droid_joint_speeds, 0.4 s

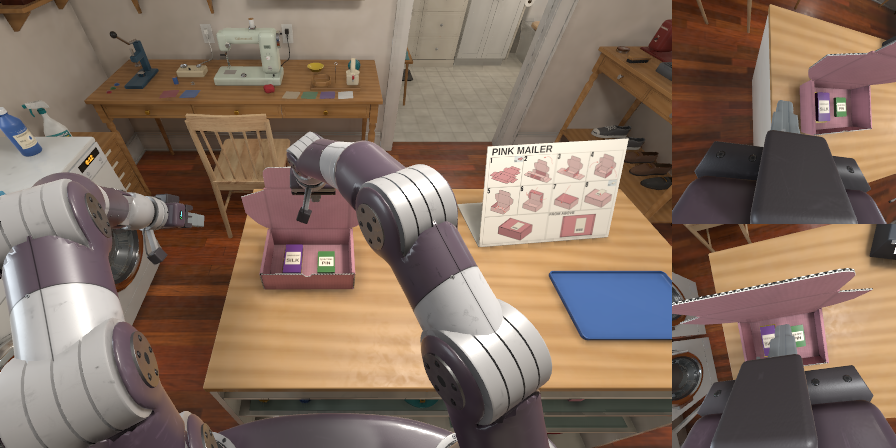R joints -28 37 14 64 -21 39 41, 615 50 1114, 50 1 -87, 1 -100 0, 0. L joints 29 22 37 74 60 39 -81, 571 337 1070, 58 -30 -76, -18 -95 24, 0. Torso joints 774. Base. Head 0 47. Camera 23 2 1649, 68 0 -73, 0 -100 0

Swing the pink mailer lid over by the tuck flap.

[0.20, -0.01, -0.18, -0.17, 0.12, 0.17, -0.34, 1.00, -0.25, 0.69, -0.29, -0.61, 0.01, 0.20, 0.27, 1.00, 0.000, 0.000, 0.000, 0.000, 0.00, 0.00]
